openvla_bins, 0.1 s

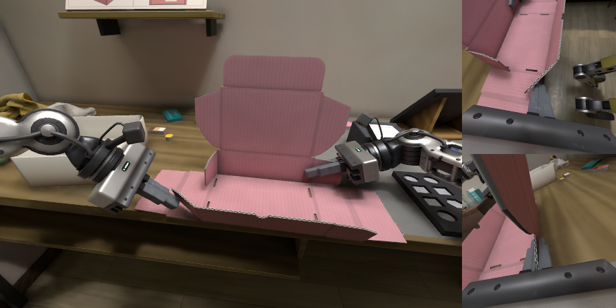R 186 41 492, -93 26 26, 14 -40 90, 2. L -112 89 394, 66 57 48, -14 73 -67, 0. Base. Head 3 32. Camera 330, 0 -85 -53

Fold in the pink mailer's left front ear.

128 128 128 128 128 128 0 139 124 132 128 128 128 0 128 128 128 128 128
